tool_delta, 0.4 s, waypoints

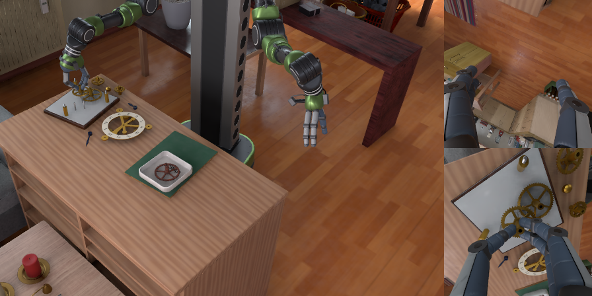R -518 1169 1643, 8 100 4, 79 -9 60, 2, tips 0 -10 145, 12 10 146, -12 9 146. L 348 1016 1205, 15 88 -45, 49 33 81, 126, tips 0 75 145, 12 -74 147, -12 -74 147. Base. Camera 2073, 3 67 74, 100 -4 0

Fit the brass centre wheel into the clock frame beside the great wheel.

R501497532500500500498t500502499i500498500m500497499 L500500500500500500500 B500500500
